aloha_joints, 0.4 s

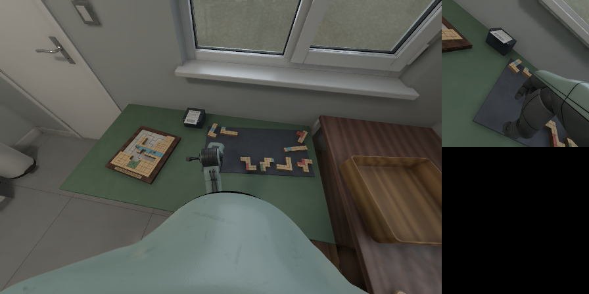R joints -16 -2 131 -10 -93 14, 504 103 73, 0 0 -100, 100 -2 0, 41, tips 19 15 149, 20 97 150, 8 53 90, -13 48 80. Torso joints 544. Base. Camera 101 9 781, 57 7 -82, 13 -99 0
[-0.277, -0.033, 2.284, -0.176, -1.629, 0.236, 0.36, 0.019, 0.015, 0.149, 0.020, 0.097, 0.150, 0.008, 0.053, 0.090, -0.013, 0.048, 0.080, 0.544, 0.000, 0.000, 0.000]

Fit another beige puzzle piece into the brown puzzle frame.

[0.049, -0.018, 2.268, 0.033, -1.609, -0.051, 0.36, 0.019, 0.015, 0.149, 0.020, 0.098, 0.150, 0.008, 0.053, 0.090, -0.013, 0.048, 0.079, 0.544, 0.000, 0.000, 0.000]
